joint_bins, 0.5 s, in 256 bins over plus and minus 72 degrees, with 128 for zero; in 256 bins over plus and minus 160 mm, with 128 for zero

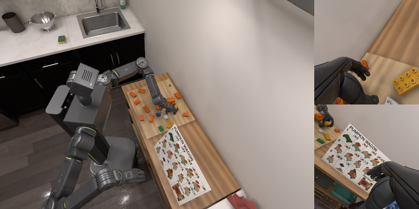R joints 122 100 -90 131 -78 80 -170, 360 -339 1152, 0 0 -100, 91 42 0, 81, tips 13 -10 103, 18 89 104, 3 90 105, -11 90 102, -24 88 86. L joints 86 50 -108 111 39 -64 86, 544 199 906, 3 1 -100, -99 -13 -3, 41, tips 12 -15 105, 20 -69 105, 5 -67 105, -8 -34 55, -18 -33 50. Torso joints 741. Base. Camera 480 -497 2068, -4 55 -83, 99 10 2

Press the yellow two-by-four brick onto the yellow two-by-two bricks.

128 128 128 128 128 128 128 255 128 128 128 128 128 128 128 128 128 128 128 128 128 128 128 123 116 127 123 123 128 131 140 128 128 128 128 128 128 128 128 128 128 128 128 128 128 128 128 128 128 128
